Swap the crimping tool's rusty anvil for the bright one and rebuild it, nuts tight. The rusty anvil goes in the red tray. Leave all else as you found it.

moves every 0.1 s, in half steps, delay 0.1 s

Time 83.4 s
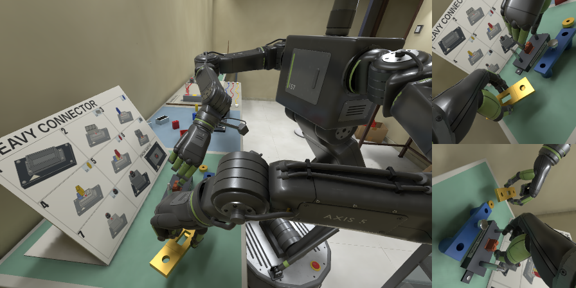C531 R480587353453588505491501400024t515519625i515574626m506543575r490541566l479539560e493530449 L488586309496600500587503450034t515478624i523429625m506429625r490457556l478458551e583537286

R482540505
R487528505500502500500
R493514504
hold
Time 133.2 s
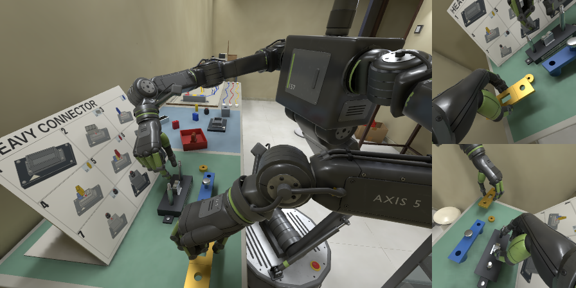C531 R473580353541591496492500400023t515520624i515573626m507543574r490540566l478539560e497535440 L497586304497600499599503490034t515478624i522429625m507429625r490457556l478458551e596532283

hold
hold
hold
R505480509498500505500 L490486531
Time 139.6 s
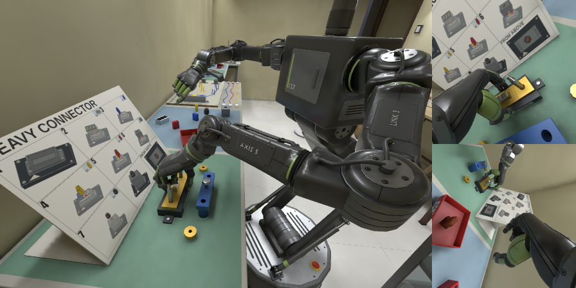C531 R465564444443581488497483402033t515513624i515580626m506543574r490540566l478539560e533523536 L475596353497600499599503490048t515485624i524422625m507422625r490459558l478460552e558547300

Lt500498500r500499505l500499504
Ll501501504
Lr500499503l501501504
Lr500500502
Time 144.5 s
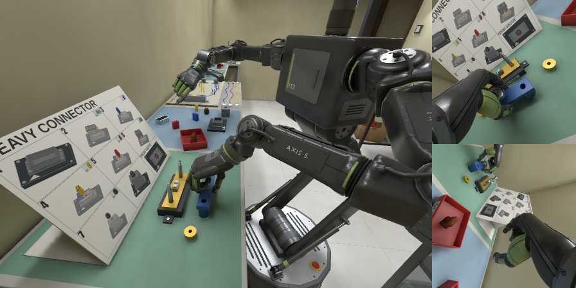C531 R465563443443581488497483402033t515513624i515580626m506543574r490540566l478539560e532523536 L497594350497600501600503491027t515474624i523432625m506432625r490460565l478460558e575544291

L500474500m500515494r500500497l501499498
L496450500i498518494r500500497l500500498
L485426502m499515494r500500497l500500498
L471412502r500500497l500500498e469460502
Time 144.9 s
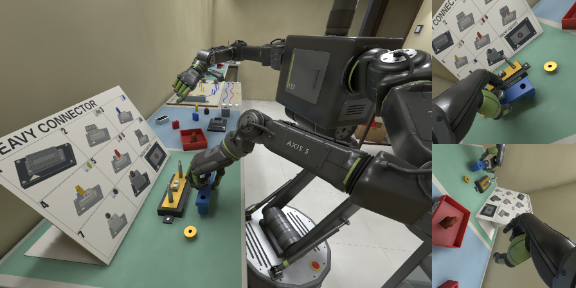C531 R465563443443581488497483402033t515513624i515580626m506543574r490540566l478539560e532523536 L496589350497600501600503491026t515473624i523433625m507432625r490460561l479460555e574542290

L453414506e451460514
L438424508r500499497l500499498e442468523
L430438510e441476529
L433454508e446482530
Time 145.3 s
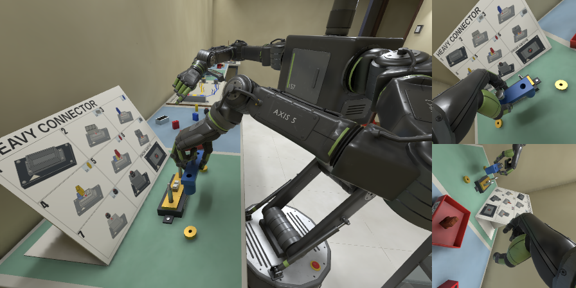C531 R465563443443581488497483402033t515513624i515580626m506543574r490540566l478539560e533523536 L486572351497600501600503491026t515474624i524433625m506432625r491460558l479460553e565535293

L453478506t503467487r499499499l500499499e464492522
L476498502499498503500
L493502499
Lr500498499
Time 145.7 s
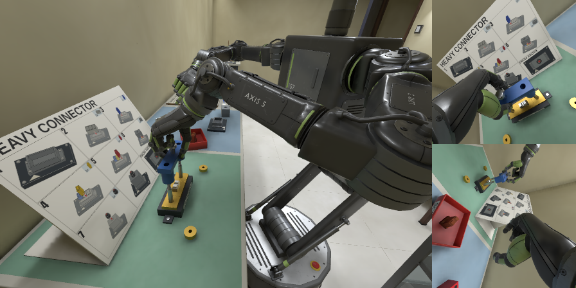C531 R465563444443581488497483402033t515513624i515580626m506543574r490540566l478539560e533523536 L475567352497600501600503491026t515473624i524433625m506432625r490458557l478458551e556533298

hold
hold
L504500500500498500500
L505504502
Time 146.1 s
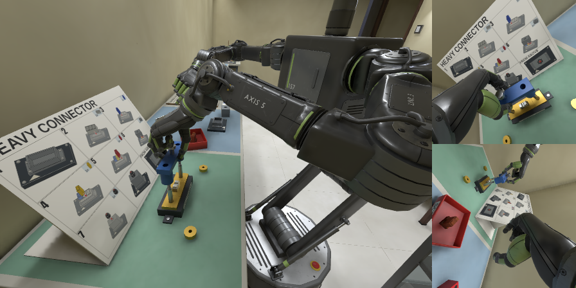C531 R465563443443581488497483402033t515513624i515580626m506543574r490540566l478539560e533523536 L475568352496600501600504492026t514473624i524433625m506432625r490457556l478458551e556533298

L505514502500498500500
L504524500
L504528500
L503526498
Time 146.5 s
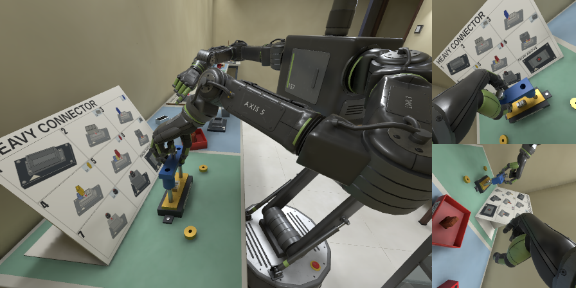C531 R465563444443581488497483402033t515513624i515580626m506543574r490540566l478539560e533523536 L475572352497600501600503493026t514473624i524433625m506432625r490457556l478458551e557535298

L502514499
hold
hold
hold
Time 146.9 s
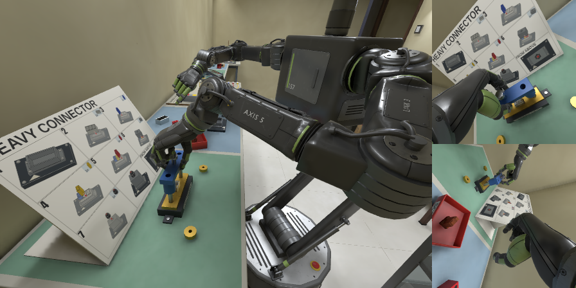C531 R465563443443581488497483402033t515513624i515580626m506543574r490540566l478539560e533523536 L475575352497600501600504493026t514473624i524433625m506432625r490457556l478458551e557537298

hold
hold
L504494500
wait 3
L503516498
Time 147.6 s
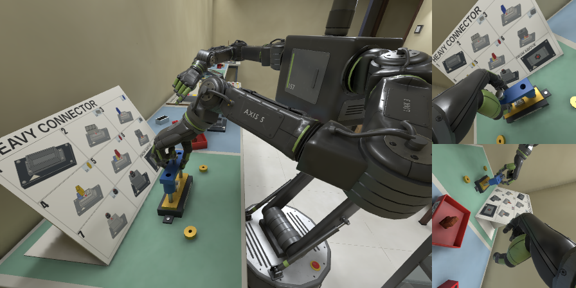C531 R465564443443581488497483402033t515513624i515580626m506543574r490540566l478539560e533523536 L475575352496600501600504493026t514473624i524433625m506432625r490457556l478458551e557537298

L504536500
L504546500
L504544500t503475491i498513496m500511496
L504526500t501491498i500505499m500504499
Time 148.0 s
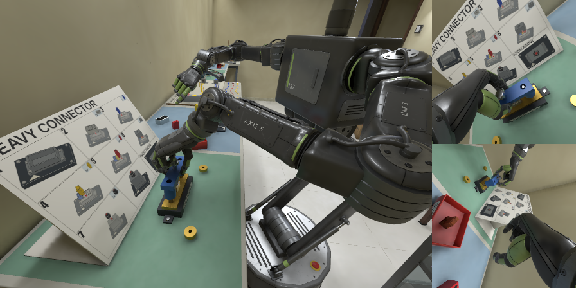C531 R465564444443581488497483402033t515513624i515580626m506543574r490540566l478539560e533523536 L475582352496600501600504493026t514473624i524433625m506432625r490457556l478458551e558540298

Lt500501500i500499500m500499500
Lt500504500i500497500m500498500
L504498500t500505500i500496500m500496500
Lt500509500i500493500m500492500r500502504l501502502
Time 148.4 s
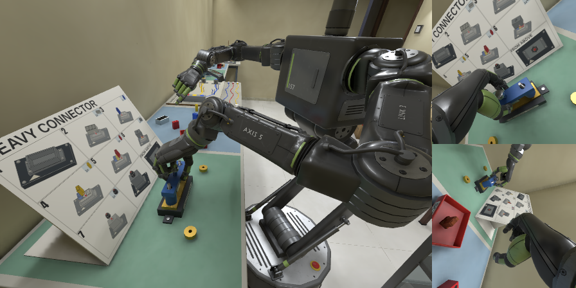C531 R465563444443581488497483402033t515513624i515580626m506543574r490540566l478539560e533523536 L475585352496600501600504493030t514475624i524430626m506429625r490457556l478458551e558542299

Lt501506500r500501503l500501503
Li500498500m500498500r500502507l500502506
Lm500502500r500500504
Lr500500504l500500503
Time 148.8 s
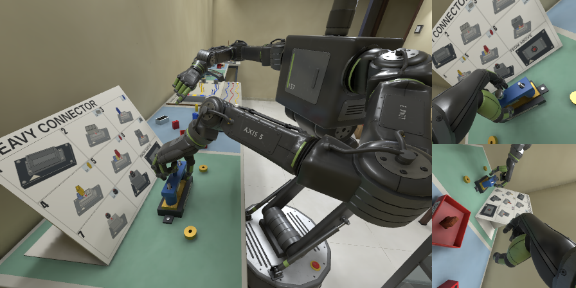C531 R465563443443581488497483402033t515513624i515580626m506543574r490540566l478539560e533523536 L476585352497600501600504493044t515482624i524423626m506422626r490459560l478460555e558542299

Lr500500502l501500502
Lt500499500r500500502
L502494499
L502476499r500501501l500500501
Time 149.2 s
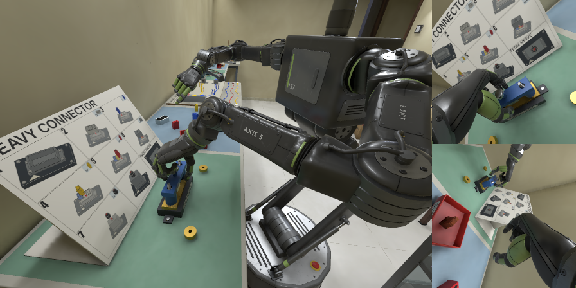C531 R465563443443581488497483402033t515513624i515580626m506543574r490540566l478539560e533523536 L476585352497600501600503493043t515482624i524424626m506425625r490459564l479461559e558542299

L502454499r500501501e495476496
L502444499r500501501e494468494
L503448498
L503468498
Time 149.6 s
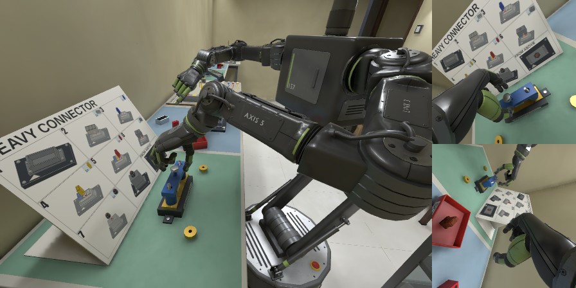C531 R465564443443581488497483402033t515513624i515580626m506543574r490540566l478539560e533523536 L476576352496600501600504493042t515482624i524424626m506425625r490460566l478461559e557538298

hold
hold
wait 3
Lt500503501i500496501m500504498
Lt500512502i497486502m499518487
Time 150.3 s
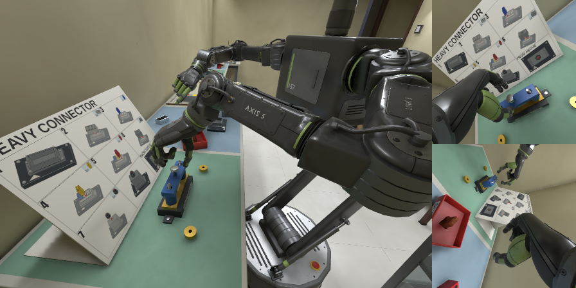C531 R465563443443581488497483402033t515513624i515580626m506543574r490540566l478539560e533523536 L476574352497600501600504493042t515482624i524424626m506425625r490460566l478461559e557536298

L502498499t500523501i495476500m499530468
Lt500525498i494476497m500524459
Lt500518497i494485496m501512465
Lm501502485
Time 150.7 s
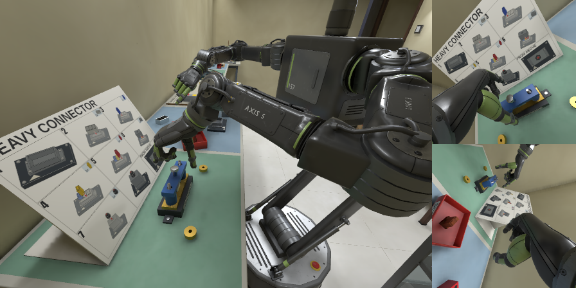C531 R465563443443581488497483402033t515513624i515580626m506543574r490540566l478539560e533523536 L476574352497600501600503493065t515506625i518398625m505455587r490460566l478461559e557536298

Lm500501494
Lm500500497
L504500495t500495501i500505501
L510504476500492500500t500489501i500511501
L519510452502482499500t500485501i500512501m500500499
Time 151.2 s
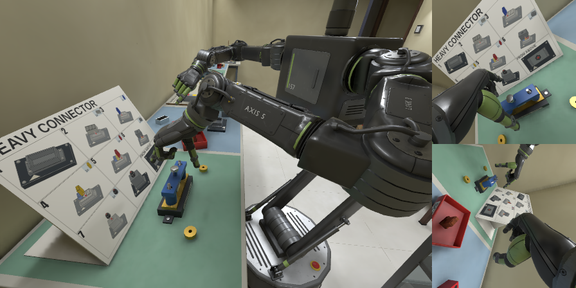C531 R465563444443581488497483402033t515513624i515580626m506543574r490540566l478539560e533523536 L476574352497600501600504493069t515511623i515396624m506456575r490460566l478461559e557536297

L528510431501470497500t500488500i500510500
L534508414501460497500t500489500i500511500
L535506411501456497500t500487500i500511500
L534514414501454497500t500487500i500510500e541496479
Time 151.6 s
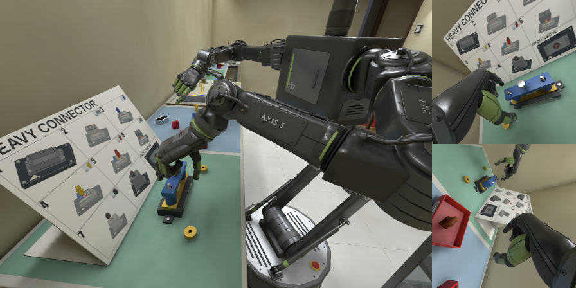C531 R465563443443581488497483402033t515513624i515580626m506543574r490540566l478539560e533523536 L481576338498600501599502514045t515494624i515412626m506456574r490460566l478461559e566537293

L528530427501454497500t500499500i500500499e530504488
L522548442501458497500t500492499i500509499m500500499r500500499l500500499e523510492
L514554464501472497500t500498500i500505500m501500500r500500501l501500500e512516498
L507546484499486498500t500497500m500500501r500500501
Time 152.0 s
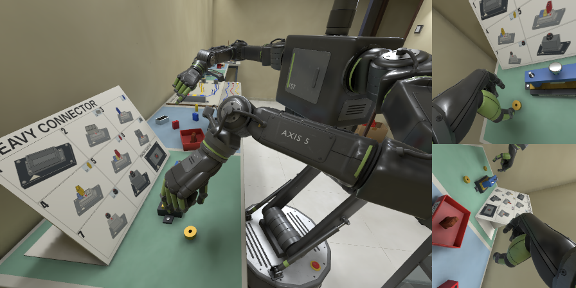C531 R465563443443581488497483402033t515513624i515580626m506543574r490540566l478539560e533523536 L487583322499600502589500546032t515485624i515420625m506456574r490460566l478461559e573537289

L503528498t501492499i501509499m500500499r499500500
Lt501479495i502521495m500500497r500500497l500500498
Lt500501500i500498500m500500501r500499500l500500501
Lm500500502r500500501l500500501
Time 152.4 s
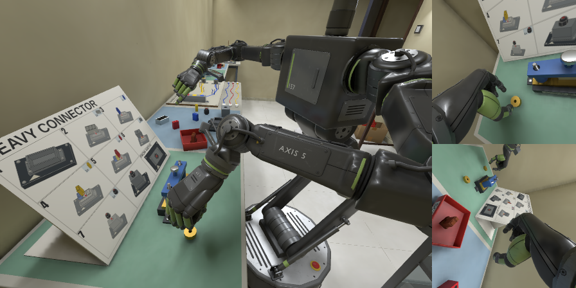C531 R465563443443581488497483402033t515513624i515580626m506543574r490540566l478539560e533523536 L488590320500600501585499552013t516473623i516434624m506456573r490460565l479461559e574540290

Lm500500502
L503500501
L504516503500498500500
L503534505
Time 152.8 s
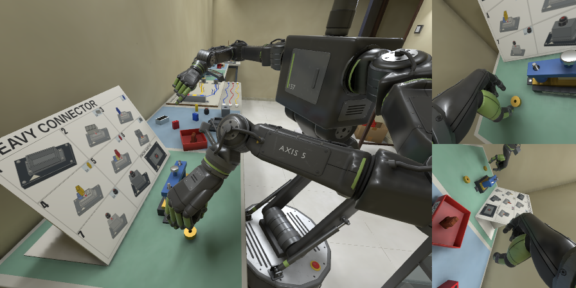C531 R465563443443581488497483402033t515513624i515580626m506543574r490540566l478539560e533523536 L488590320500600501586500552025t515481624i516425625m506456575r490460566l479461560e574540290

L502538503
L503534501
L503530501
L503524501
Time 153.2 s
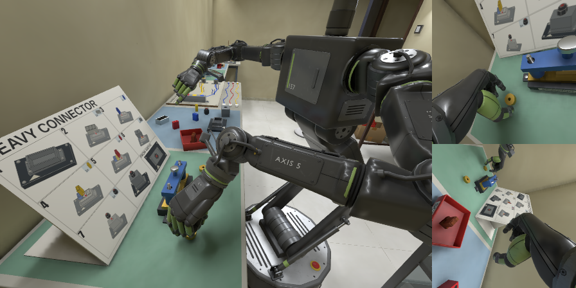C531 R465563443443581488497483402033t515513624i515580626m506543574r490540566l478539560e533523536 L488597321500600501585499553025t515481624i516425625m506456575r490460566l479461560e573543291

L503512501
hold
hold
L502498499t500494500i500504500
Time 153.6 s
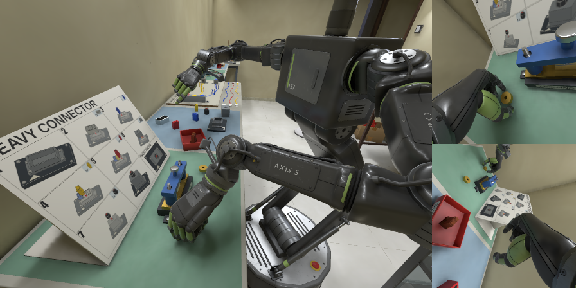C531 R465563443443581488497483402033t515513624i515580626m506543574r490540566l478539560e533523536 L488601321500600501585499553025t515481624i516425625m506456575r490460566l479461560e574545291

hold
Li500504500
Lt500496500i500504500
Lt500497500i500504500
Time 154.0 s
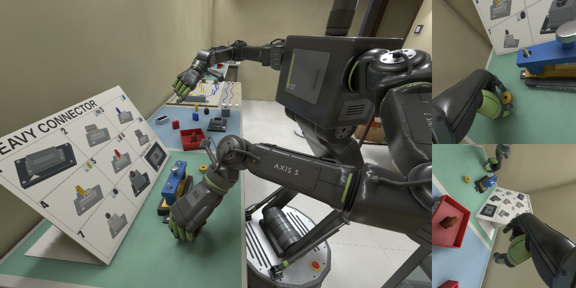C531 R465563443443581488497483402033t515513624i515580626m506543574r490540566l478539560e533523536 L488601321500600501585499553018t515475624i516429625m506456574r490460566l479461560e574545291

Lt500497500i500504500
Lt500496500i500504500
Lt500496499
Lt501489497i501511497m500500497r500500497l500500498
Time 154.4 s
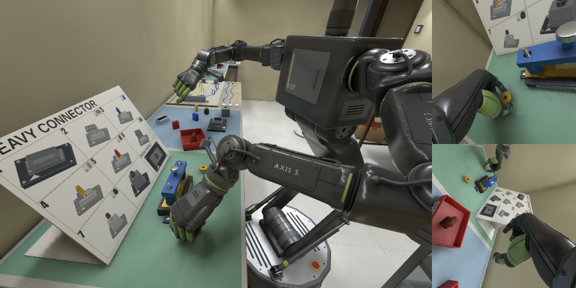C531 R465563443443581488497483402033t515513624i515580626m506543574r490540566l478539560e533523536 L488601321500600501585499553014t515473625i516432626m506456574r490460566l479461560e574545291

Lt501481494i502519494
L502494499t501481494i502520493m500500497r500500497l501500497
L502474499t501480494i503520494m500500497r500500497
L499452503m500500497r500500497l501499498
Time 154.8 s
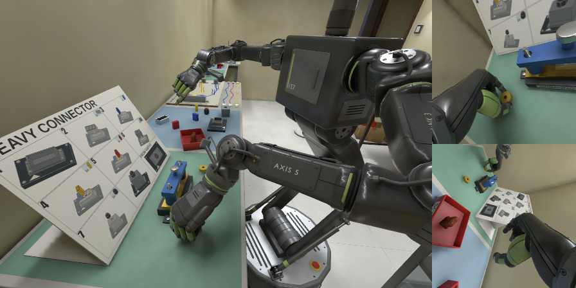C531 R465563443443581488497483402033t515513624i515580626m506543574r490540566l478539560e533523536 L489600321500600501585499553011t516471624i515433625m507456571r490460563l479461557e574545291

L492430511501502502500m500500497r500500497l500500498
L485414522i503520493m500500497r500500497l500500498e472470504
L471416539500504500500e452472516
L460428555498506501500m500500497r500499497l500499498e437474526
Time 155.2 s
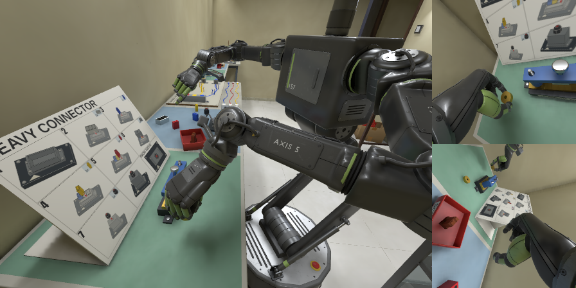C531 R465563443443581488497483402033t515513624i515580626m506543574r490540566l478539560e533523536 L486585324499600502586500552011t516471624i515434625m507456567r490460560l479460554e571540291

L456442564500506500500
L456456564500506500500m500500497l500499498
L467478548
L483498528500504500500m500499498r500499499l500499498
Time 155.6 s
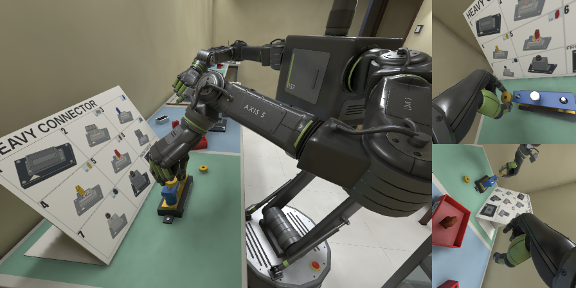C531 R465564444443581488497483402033t515513624i515580626m506543574r490540566l478539560e532523536 L476574338500600501588500547011t516471624i515434625m507456564r490459557l478459552e557536298

L495504507
hold
Lt500480493r499498499
L503498501
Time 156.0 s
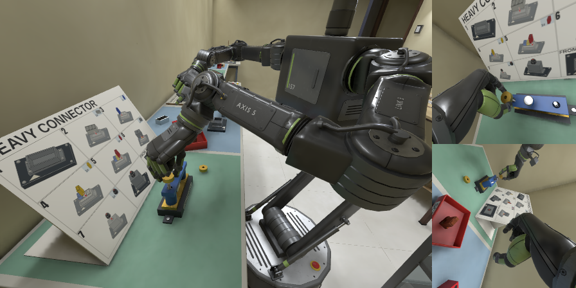C531 R465563443443581488497483402033t515513624i515580626m506543574r490540566l478539560e533523536 L474575340500600501589500546012t516471624i515434625m507455563r490458556l478458551e554536300

hold
L503504501
L504508503
L503508501
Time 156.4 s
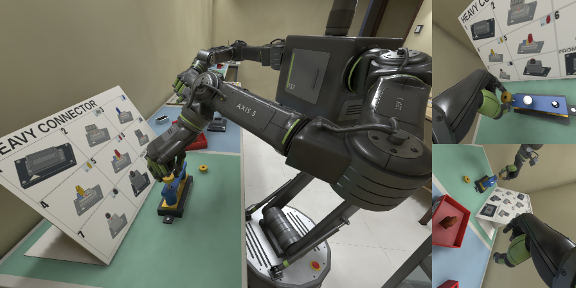C531 R465563444443581488497483402033t515513624i515580626m506543574r490540566l478539560e533523536 L474575340500600501589500546012t515471624i515434625m507455563r490457556l478458551e554537300

L501508497
L502506495
L502506495
L501506497
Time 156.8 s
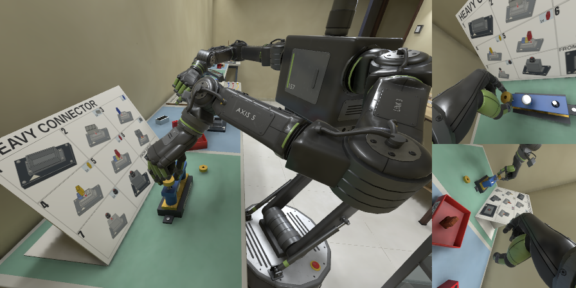C531 R465563444443581488497483402033t515513624i515580626m506543574r490540566l478539560e533523536 L474577340500600501589500546012t515471624i515434625m507455563r490457556l478458551e554538300

L503506501
L503506501
L503506501
hold
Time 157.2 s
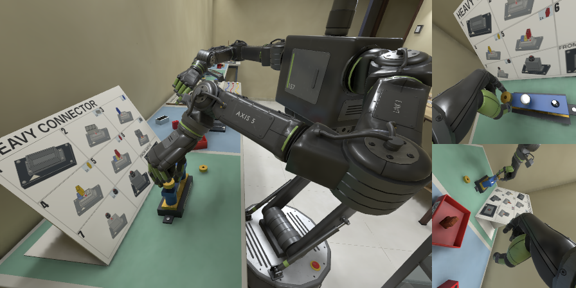C531 R465563444443581488497483402033t515513624i515580626m506543574r490540566l478539560e533523536 L474579340500600501589500546012t515471624i515434625m507455563r490457556l478458551e554539301

hold
L503502498498548501500
L503502498497594502500e547486462
L505502497499600503500e542476465
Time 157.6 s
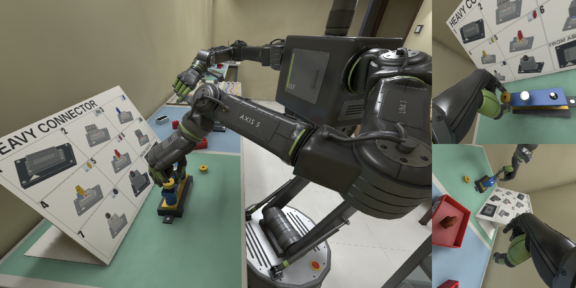C531 R465563444443581488497483402033t515513624i515580626m506543574r490540566l478539560e533523536 L474580340500600500597500524012t515471624i515434625m507455563r490457556l478458551e557539299

L503502496498588501500
L503502496498584501500
L501502497500582500500
L500502496500580500500
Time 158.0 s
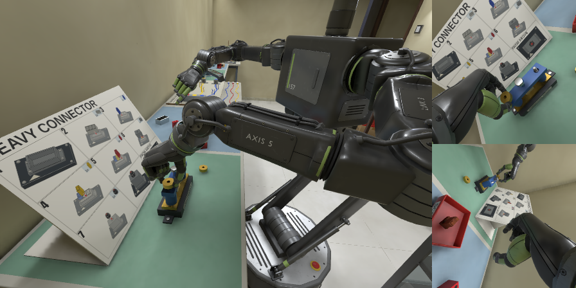C531 R465563443443581488497483402033t515513624i515580626m506543574r490540566l478539560e533523536 L474579340499600500591501458011t515471624i515433625m507455563r490457556l478458551e563535294

L501502497500574500500t500486496i502515496
L501502497500546500500t500496499i501504499
L501502497502510503500t499501500i500498500
L504506495510468513500t499503500i500496500
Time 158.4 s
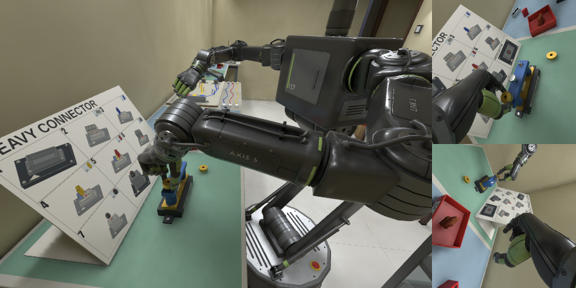C531 R465563443443581488497483402033t515513624i515580626m506543574r490540566l478539560e532523536 L474579340499600501566501425013t517472624i515433625m507455563r490457556l478458551e559536297

L509508495519440521500t499506500i500494500m500500501
L513508499521434525500t499510500i500491500m500501505r500501502l500501501e568526471
L520504503516440525500t500508500i500494500m500502507r500502506l501502505e559536483
L521504504512444525500m500501507r500501504l501501504
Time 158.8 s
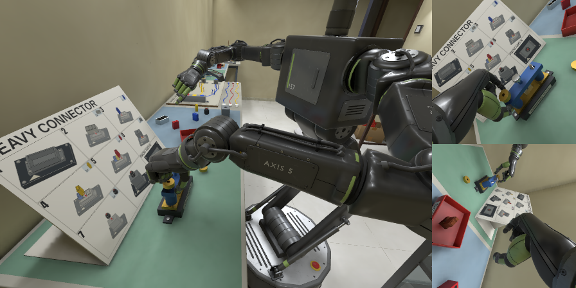C531 R465563443443581488497483402033t515513624i515580626m506543574r490540566l478539560e533523536 L475582339482598508589520459025t515480624i515425625m507456566r490458557l478459551e570540291

L522506502509444525500m500500506r500501506l501501506
L521502509506458519500i500501501m500499504r500501505
L524498519503480510500l500501504
L531496522i501507500m500500502
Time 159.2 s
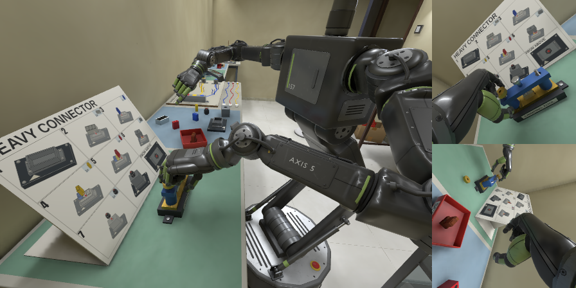C531 R465564444443581488497483402033t515513624i515580626m506543574r490540566l478539560e533523536 L478583341465593504593536492031t515483624i514417626m507456573r490459564l479461558e579550291

L538496518i501509500r500500501
L543498494i501508499
L542498465i500501500
L520500445i500498500
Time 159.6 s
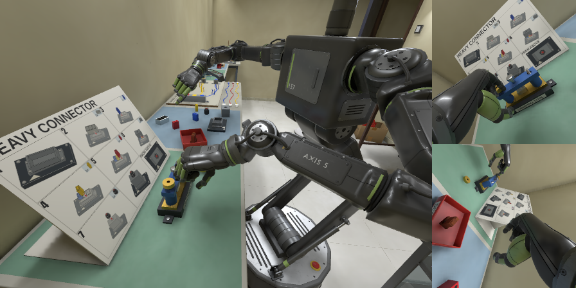C531 R465563444443581488497483402033t515513624i515580626m506543574r490540566l478539560e533523536 L486582343464593503593536492026t515483624i516427625m507457574r490460566l478461559e584551290

L486500442
L463498466
L455498502
L463498528e454512517
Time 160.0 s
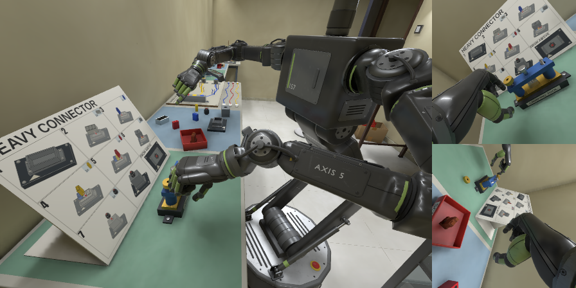C531 R465563443443581488497483402033t515513624i515580626m506543574r490540566l478539560e532523536 L483583334464593504593536492027t515483624i515424626m507457574r490460566l478461559e588547288

L478498538i500498500
L496498546i501497500
L515496551
L530494545
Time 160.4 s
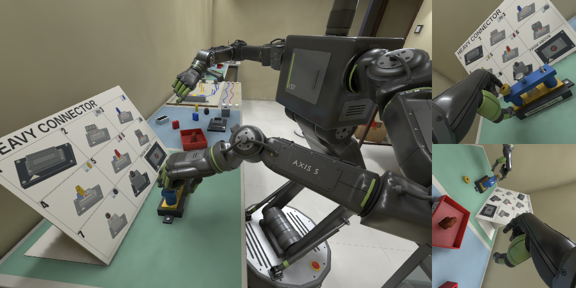C531 R465564443443581488497483401033t515513624i515580626m506543574r490540566l478539560e532523536 L478583339465593503593536493032t515483624i513416625m507457574r490460566l478461559e580550291

L542494529i503511500
L546498497i502510500
L544500464i500502500
L520500445i499499500
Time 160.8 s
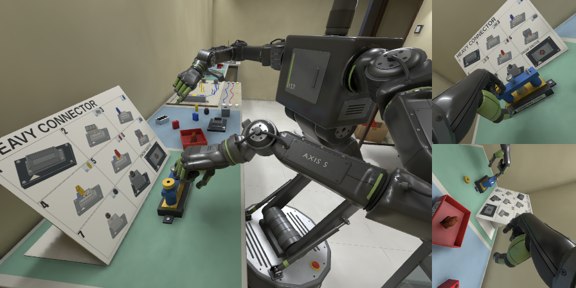C531 R465563444443581488497483402033t515513624i515580626m506543574r490540566l478539560e533523536 L486582343464593503593536492027t515483624i516426625m507457574r490460566l478461559e583551290

L486500442
L463498466
L456498504
L464498530
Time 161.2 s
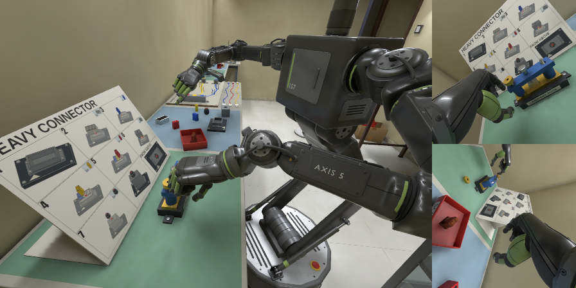C531 R465563443443581488497483402033t515513624i515580626m506543574r490540566l478539560e532523536 L483583333464593503593536492027t515483624i515424625m507457574r490460566l478461559e588547288

L479498537e463514516
L496496546i501497501e475510512
L515496551i502501500e486510508
L532494544i503507500
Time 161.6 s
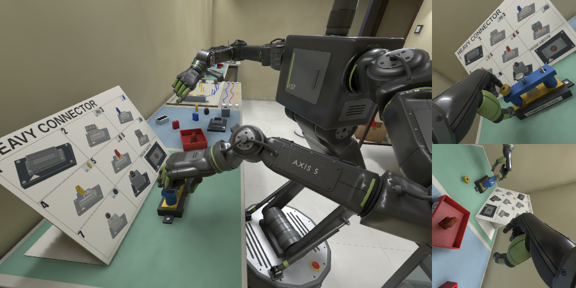C531 R465563443443581488497483401033t515513624i515580626m506543574r490540566l478539560e532523536 L478583339465593503593536493031t515483624i513416626m507457574r490460566l478461559e580550291

L542496529i503510499
L545498495i501509499
L544500464i500501500
L520500445i499499500
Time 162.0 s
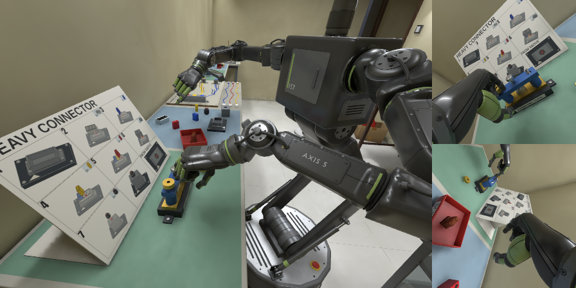C531 R465563444443581488497483402033t515513624i515580626m506543574r490540566l478539560e533523536 L486583343464593503593536492027t515483624i516426625m507457574r490460566l478461559e583550290

L486500443
L464498468
L455498502
L467498519
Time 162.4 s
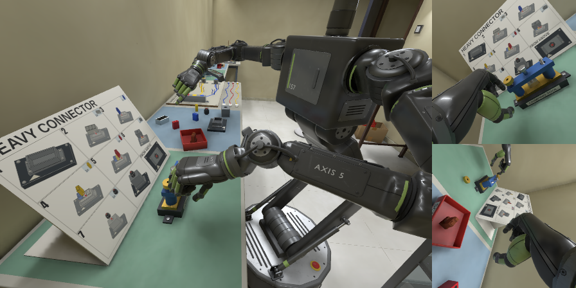C531 R465563443443581488497483402033t515513624i515580626m506543574r490540566l478539560e532523536 L483583334464593504593536492027t515483624i515424625m507457574r490460566l478461559e588547288

hold
Li501497501
Li501497501
hold
